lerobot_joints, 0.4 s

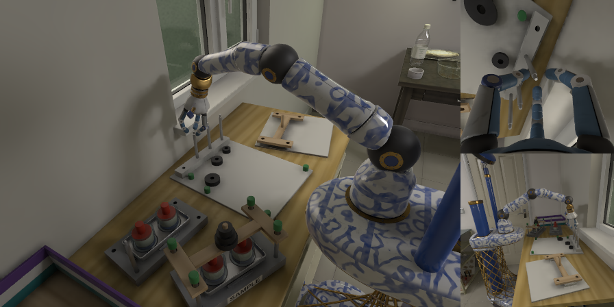R joints -1 55 -25 58 32 59 -13, 715 -96 168, 24 7 -97, 95 -23 22, 31, tips 0 -23 146, 21 12 146, -20 12 147. Torso joints 593. Base. Camera 103 690 744, 41 -71 -58, -88 -47 -5
{"j1.pos": -0.7, "j2.pos": 55.3, "j3.pos": -24.6, "j4.pos": 58.2, "j5.pos": 31.8, "j6.pos": 59.4, "j7.pos": -13.3, "grip.pos": 22, "thumb_x.pos": 0.0, "thumb_y.pos": -23.3, "thumb_z.pos": 146.1, "index_x.pos": 20.9, "index_y.pos": 12.1, "index_z.pos": 146.2, "middle_x.pos": -19.8, "middle_y.pos": 11.5, "middle_z.pos": 146.6, "t1.pos": 592.9, "forward.pos": 0.0, "left.pos": 0.0, "turn_left.pos": 0.0}

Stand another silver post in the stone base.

{"j1.pos": -1.1, "j2.pos": 59.6, "j3.pos": -24.7, "j4.pos": 61.0, "j5.pos": 35.3, "j6.pos": 53.2, "j7.pos": -16.4, "grip.pos": 14, "thumb_x.pos": 0.0, "thumb_y.pos": -17.0, "thumb_z.pos": 147.1, "index_x.pos": 15.9, "index_y.pos": 9.1, "index_z.pos": 147.2, "middle_x.pos": -13.3, "middle_y.pos": 7.7, "middle_z.pos": 146.7, "t1.pos": 592.7, "forward.pos": 0.0, "left.pos": -0.1, "turn_left.pos": 0.0}
